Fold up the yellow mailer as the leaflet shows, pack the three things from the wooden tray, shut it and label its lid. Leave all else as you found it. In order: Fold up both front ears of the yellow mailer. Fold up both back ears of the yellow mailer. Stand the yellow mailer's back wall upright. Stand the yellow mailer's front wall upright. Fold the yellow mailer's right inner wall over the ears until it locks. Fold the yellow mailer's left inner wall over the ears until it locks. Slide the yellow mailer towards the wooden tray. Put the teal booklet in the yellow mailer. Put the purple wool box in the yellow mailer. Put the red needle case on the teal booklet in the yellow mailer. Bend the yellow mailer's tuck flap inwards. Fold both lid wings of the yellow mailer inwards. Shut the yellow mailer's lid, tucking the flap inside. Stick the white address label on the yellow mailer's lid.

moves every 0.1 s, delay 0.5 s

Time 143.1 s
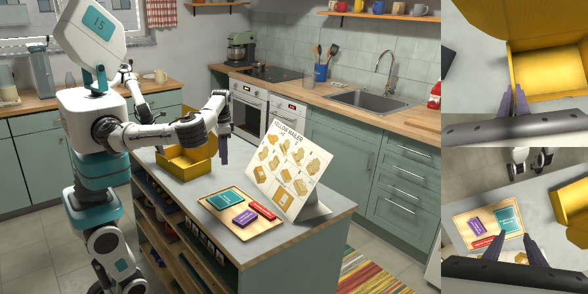C525 R501650552503600503477498597050e476586478 L423682635523596519565500424009e373588682

R500529499 L492467497500503501500e485479501
R499514500 L489460500500507501500e474476503
R500505501 L487469511499516502500e455489510
R500502500 L486482521497524503500e441503512
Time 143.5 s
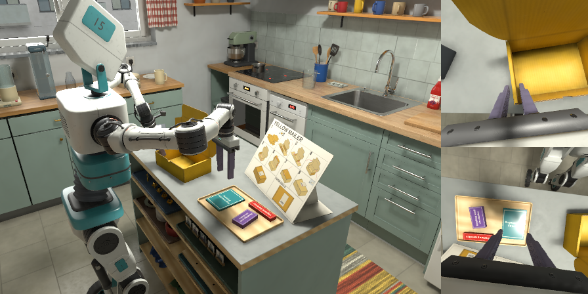C525 R502666546500600500444500583065e476592476 L423681635523596519565500424030e373587682

R500501501 L487489527497527504500e439512511
L488490527497528504500e444516507
L488491527498528504500
L487492528498528504500
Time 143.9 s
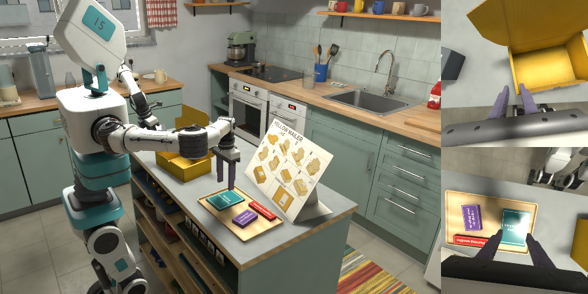C525 R502674546500600500444500583065e477594476 L419666636523596516555500416030e361580684

L487491528498528503500
L487491528498528503500
L487492526498526503500
L489493522499523503500
